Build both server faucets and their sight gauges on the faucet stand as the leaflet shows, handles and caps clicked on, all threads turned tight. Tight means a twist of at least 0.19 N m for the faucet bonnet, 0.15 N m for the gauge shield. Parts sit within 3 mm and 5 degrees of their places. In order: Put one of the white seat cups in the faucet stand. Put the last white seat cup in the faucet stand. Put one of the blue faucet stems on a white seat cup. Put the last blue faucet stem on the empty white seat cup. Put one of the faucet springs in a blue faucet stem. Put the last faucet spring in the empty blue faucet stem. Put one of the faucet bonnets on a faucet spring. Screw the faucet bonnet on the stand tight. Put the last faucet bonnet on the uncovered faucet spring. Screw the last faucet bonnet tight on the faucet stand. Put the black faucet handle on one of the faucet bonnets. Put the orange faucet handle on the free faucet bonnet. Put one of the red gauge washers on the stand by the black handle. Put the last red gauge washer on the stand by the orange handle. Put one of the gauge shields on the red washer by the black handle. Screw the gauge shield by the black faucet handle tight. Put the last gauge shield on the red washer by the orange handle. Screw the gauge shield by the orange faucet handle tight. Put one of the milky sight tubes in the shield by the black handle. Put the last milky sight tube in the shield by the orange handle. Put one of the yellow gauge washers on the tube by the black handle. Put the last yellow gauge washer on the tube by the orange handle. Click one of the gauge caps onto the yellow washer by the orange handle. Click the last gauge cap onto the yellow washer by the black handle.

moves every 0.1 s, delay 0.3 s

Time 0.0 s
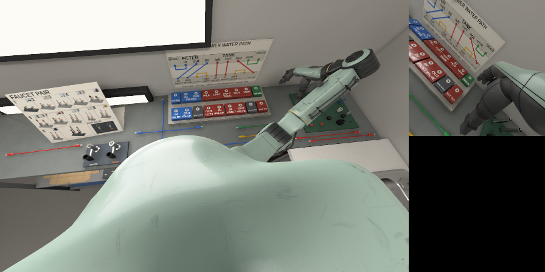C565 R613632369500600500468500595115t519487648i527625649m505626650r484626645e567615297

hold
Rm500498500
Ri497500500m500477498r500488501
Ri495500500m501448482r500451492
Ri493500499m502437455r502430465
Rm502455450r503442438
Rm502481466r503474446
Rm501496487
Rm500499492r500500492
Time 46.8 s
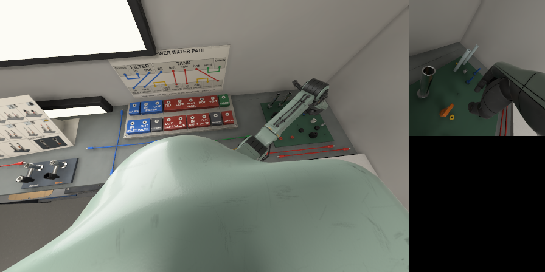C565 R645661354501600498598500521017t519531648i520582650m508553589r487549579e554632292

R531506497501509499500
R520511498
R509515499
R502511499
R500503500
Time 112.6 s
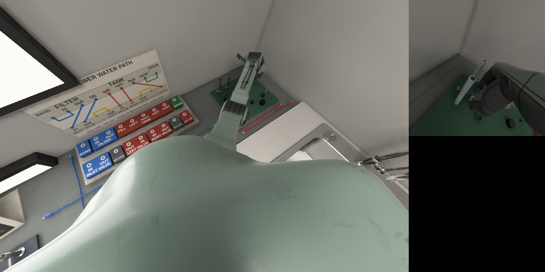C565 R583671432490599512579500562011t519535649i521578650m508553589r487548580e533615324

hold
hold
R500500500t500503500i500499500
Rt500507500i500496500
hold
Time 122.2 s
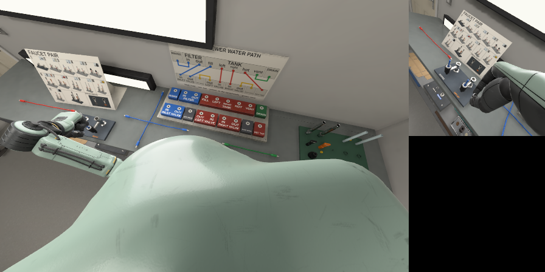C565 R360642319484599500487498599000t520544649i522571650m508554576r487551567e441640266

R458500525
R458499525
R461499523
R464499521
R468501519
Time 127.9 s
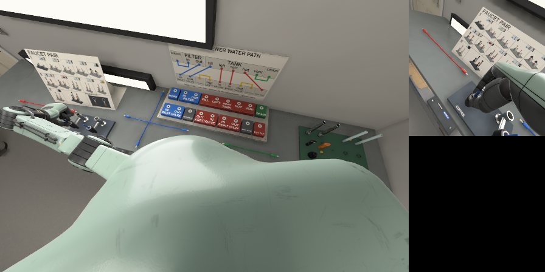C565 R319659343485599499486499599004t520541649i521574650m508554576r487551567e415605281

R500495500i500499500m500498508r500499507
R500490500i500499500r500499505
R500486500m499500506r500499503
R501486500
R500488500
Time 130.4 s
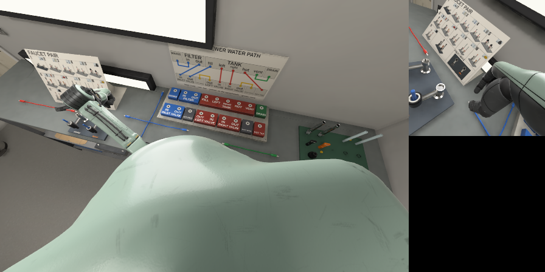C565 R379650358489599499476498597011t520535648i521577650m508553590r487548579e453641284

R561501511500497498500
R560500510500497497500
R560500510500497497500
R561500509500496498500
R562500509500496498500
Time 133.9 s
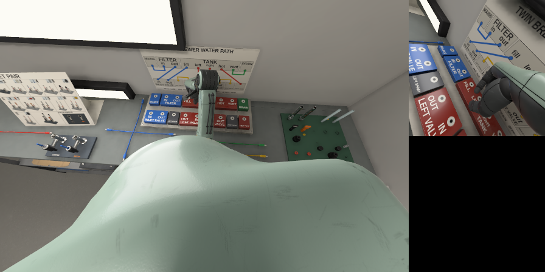C565 R490650372500600500455500589011t520535648i521577650m508553590r487548579e503653286

B500500439
B500500437
B500500435
B500500434
B500500433
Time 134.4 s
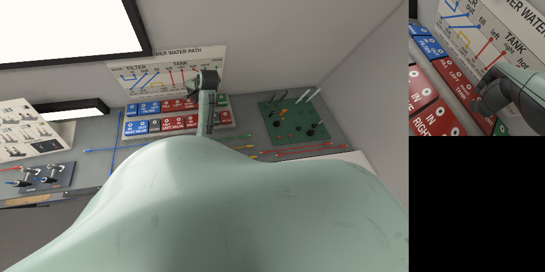C565 R490650372500600500455500589011t520535648i521577650m508553590r487548579e503653286

R501500500 B500500431
B500500430
B500500430
B500500431
B500500431
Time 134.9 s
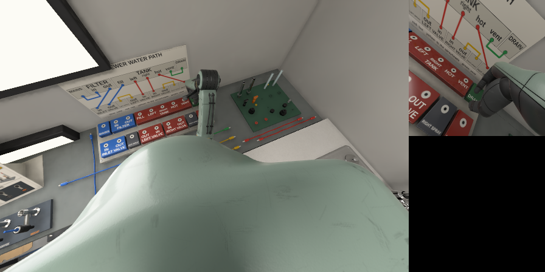C565 R490650372500600500455500589011t520535648i521577650m508553590r487548579e503653286

B500500432
B500500434
B500500436
B500500437
B500500439
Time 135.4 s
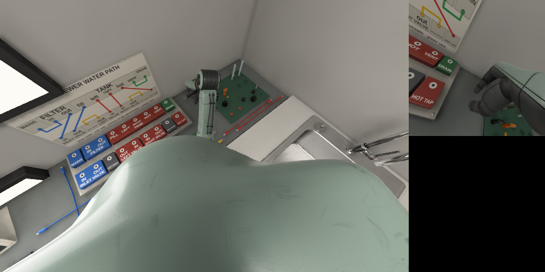C565 R490650372500600500455500589011t520535648i521577650m508553590r487548579e503653286

B500500442
B500500445
R499500500 B500500449
B500500453
B500500456
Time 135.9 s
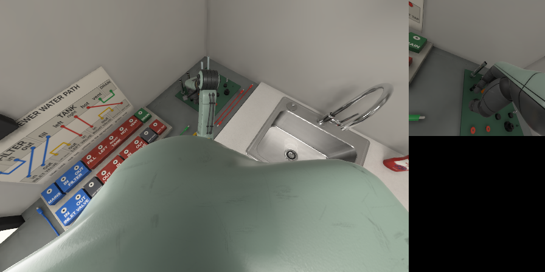C565 R490650372500600500455500589011t520535648i521577650m508553590r487548579e503653286

B500500460
B500500465
B500500470
R499499500 B500500474
B500500478
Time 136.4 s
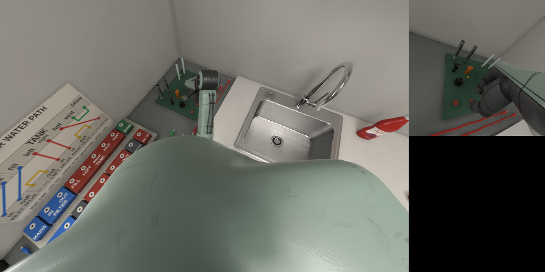C565 R490650372500600500455500589011t520535648i521577650m508553590r487548579e503653286

B500500484
R499500499 B500500489
B500500494
hold
hold
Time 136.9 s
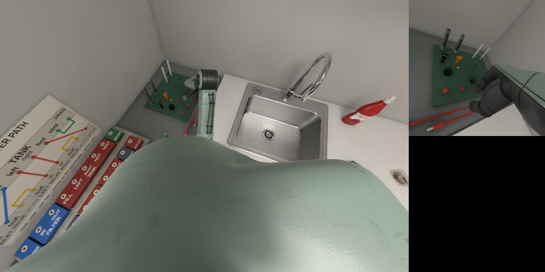C565 R490650372500600500455500589011t520535648i521577650m508553590r487548579e503653286

R498502511500499500500
R497505524500498500500
R495507535500497500500
R494509542500496500500
R494510549501496500500
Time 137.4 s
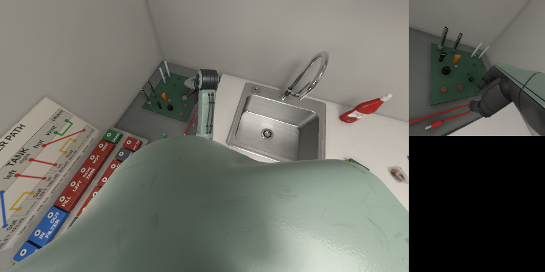C565 R489650374500600500454500589011t520535648i521577650m508553590r487548579e503652287

R493511553501496500500
R493511553501495500500
R493510551501495500500
R493509547502496500500
R494508544502497500500
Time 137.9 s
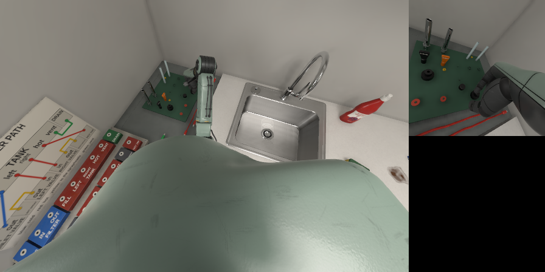C565 R486656398500600499448501585011t520535648i521577650m508553590r487548579e502644303

R496508540502497500500
R496507536502497500500
R496507534501498501500
R496509530501498501500
R497511525502498500500
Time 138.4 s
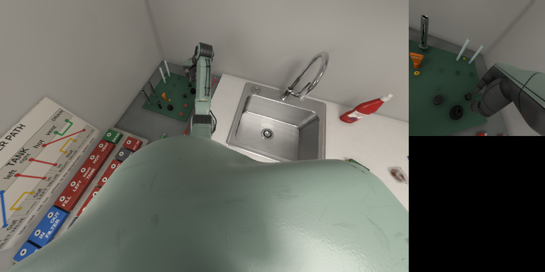C565 R483661423501600499441501581011t520535648i521577650m508553590r487548579e502629320

R498513516
R500513508
R500509502501500500500
hold
R500500500
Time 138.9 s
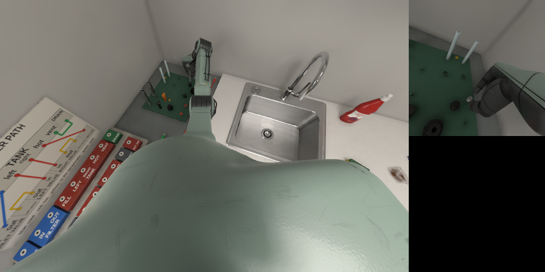C566 R481667437500600499438501578011t520535648i521577650m508553590r487548579e502614331

hold
R499501500
R498505502
R497509503
R498511503
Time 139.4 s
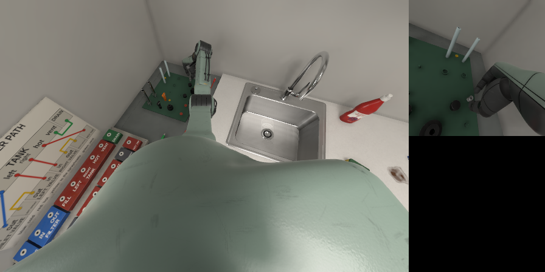C565 R481669438500600500438500578011t520535648i521577650m508553590r487548579e502614332

R499511502
R499509501501500500500
R499507500
R500504499
hold
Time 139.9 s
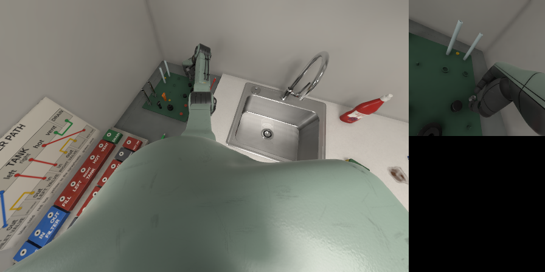C565 R480674439500600500438500578011t520535648i521577650m508553590r487548579e501611333

hold
R500500500t500501500i500498500
Rt500504500i500495500
hold
Rt500504500i501495500
Rt500503500i501495500
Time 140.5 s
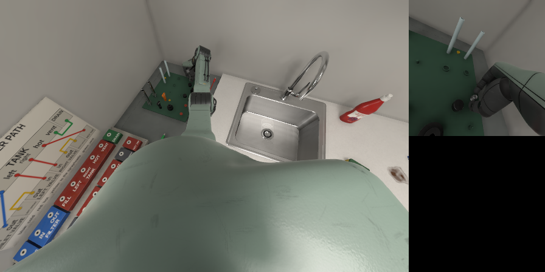C565 R480676439500600500438500578010t520535648i521576650m508553590r487548579e501612333

Rt500503500i501495500
Rt499503500i500495500
Rt500501500i500498499
Rt501504499i501495498m500500498r500500499
Rt501507498i501493497m500500496r500500496
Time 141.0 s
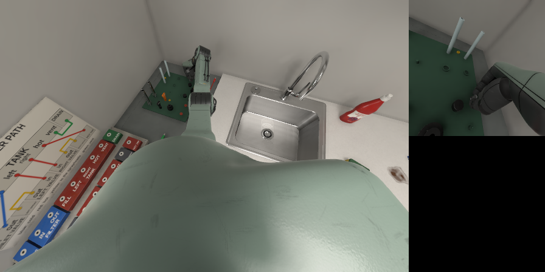C565 R480676439500600500438500578002t520540649i522569651m508553590r487548579e501612333

R501500500
Rt501508498i501493498m500500496r500500496
R499500500m500500496r500500497
Rm500500496r500500497
Rm500500496r500501497
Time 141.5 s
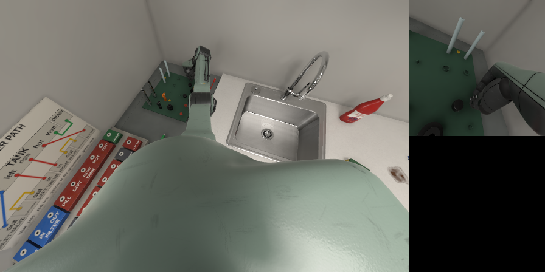C565 R481676439500600500438500578001t520541648i522568650m508553586r487548575e501612333

hold
Rm500500496r500501497
R501500500
Rm500500497r500501497
Rm500501498
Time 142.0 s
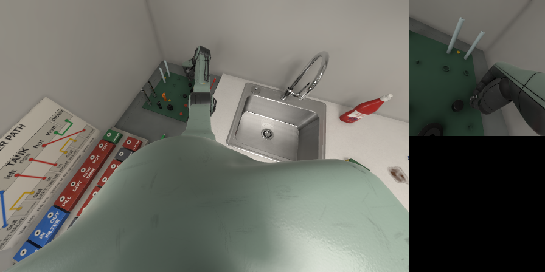C565 R480676439500600500438500578001t520541649i522568650m508553580r487549571e501612333

hold
Rr500501499
R501500500
R501493500
R500481499
R498468497
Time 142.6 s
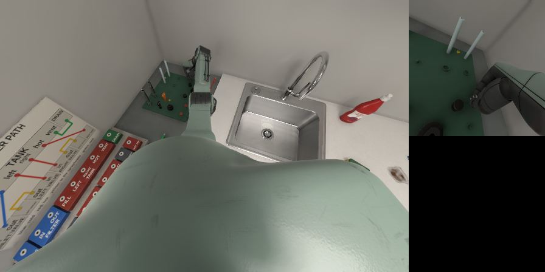C565 R481676439500600500438500578001t520541649i522568650m508554576r487551567e501612333

R496457495
R491455490
R485459482
R481463478
R478471474500502500500
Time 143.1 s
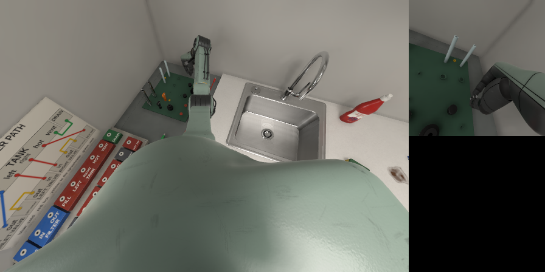C565 R480660438500600501438499578001t520541649i522568650m508554576r487551567e501614332

R476480470500504501500
R474487468501504501500
R469491463501505501500
R464496456501506501500
R460498451501505501500
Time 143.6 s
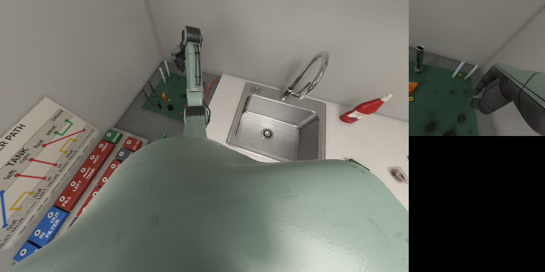C565 R468644424499600503441498581001t520541649i522568650m508554576r487551567e496623325

R458500448501505501500
R458501448501505501500
R458501449501505502500
R458501449501505502500
R458501449502504501500
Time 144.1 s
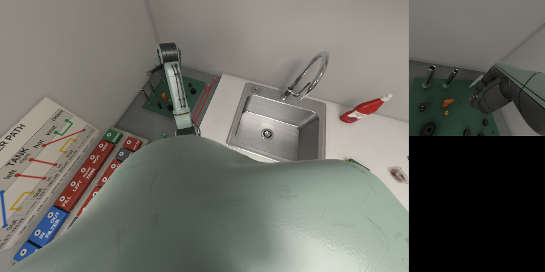C565 R447642399498600507450493586001t520541648i522568650m508554576r487551567e485638308

R457501449502504501500
R458500449501505501500
R458500449501505501500
R458500449501505501500
R459501450501504501500
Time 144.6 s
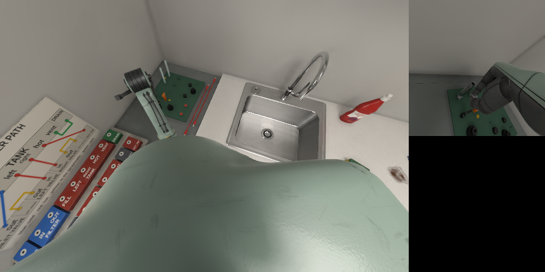C565 R424642372496599512458488590001t520541648i522568650m508554576r487551567e475648289

R460500452501504501500
R463500455501504501500
R467500459501504501500
R471501464501503501500
R474500468501503501500
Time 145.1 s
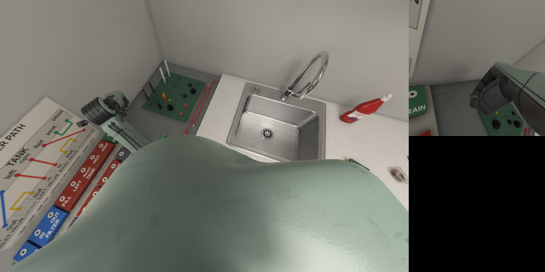C565 R401642345495599516467484593001t520541649i522568650m508554576r487551567e466652273

R478500473
R482500478500502500500
R489500486
R495500495500500501500
hold
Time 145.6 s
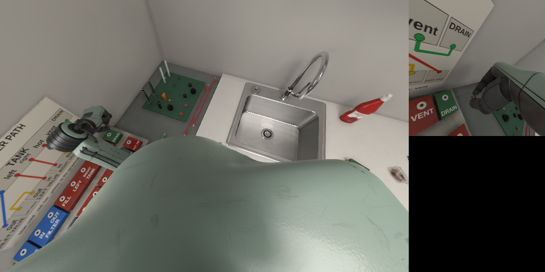C565 R386642327495598518473481594001t520541648i522568650m508554576r487551567e459651264

R501500501
hold
hold
B498500502
B489500511
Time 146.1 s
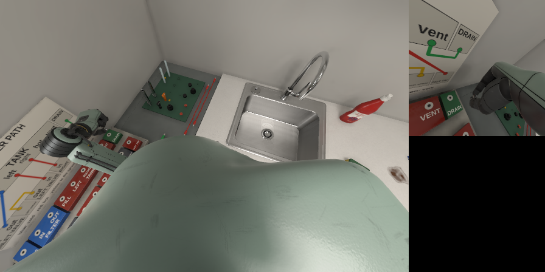C565 R384642324495598518474481595001t520541648i522568650m508554576r487551567e457651262

B477499525
B468499536
R500497494 B469499533
B480500522
hold
